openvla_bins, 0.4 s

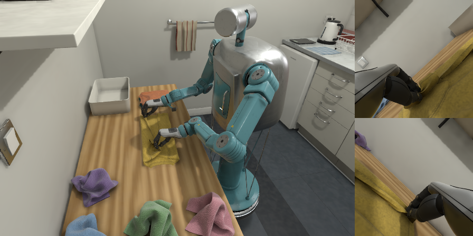R -197 -15 1345, -53 76 38, -82 -35 -45, 0, tips 13 42 124, 21 47 125, 4 51 126. L -99 139 1106, -53 76 38, 82 35 45, 0, tips 15 -38 125, 22 -51 126, 5 -49 125. Base. Camera 772, 0 -83 -56

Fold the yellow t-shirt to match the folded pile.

128 129 129 128 128 128 0 128 128 128 128 128 128 128 128 128 129 129 129 128 128 128 0 128 128 128 128 128 128 128 128 128 128 128 128
